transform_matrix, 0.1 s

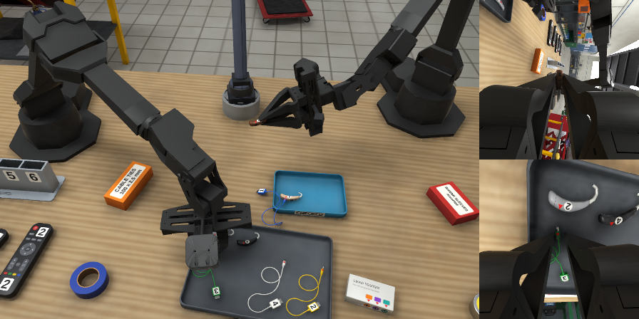R 442 -92 17, 7 6 -100, 4 100 6, 14. L 268 21 182, 18 -96 -23, 1 -23 97, 8. Camera 826 -71 633, -71 6 -71, 9 100 -1
right matrix: -0.997 0.039 0.072 0.442 0.043 0.998 0.056 -0.092 -0.070 0.059 -0.996 0.017; gripper: 0.014
left matrix: 0.984 0.012 0.175 0.268 0.173 -0.231 -0.957 0.021 0.029 0.973 -0.230 0.182; gripper: 0.008

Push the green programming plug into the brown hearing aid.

right matrix: -0.997 0.039 0.072 0.443 0.043 0.998 0.055 -0.092 -0.069 0.058 -0.996 0.017; gripper: 0.006
left matrix: 0.985 0.012 0.173 0.268 0.171 -0.232 -0.957 0.021 0.029 0.973 -0.231 0.182; gripper: 0.000
